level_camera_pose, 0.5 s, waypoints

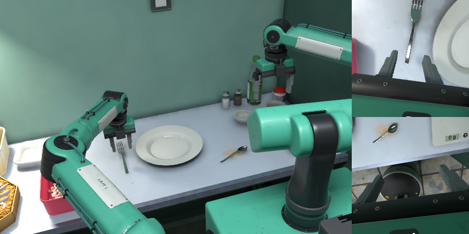R 288 605 1102, 0 100 0, 96 0 27, 110. L -251 801 1108, -4 99 14, 96 0 28, 49. Camera 894, -3 53 85, 100 6 0
R572651526500600500596500527110 L437700527496599514596500528049

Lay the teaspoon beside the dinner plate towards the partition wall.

L439693520497599513596500528049
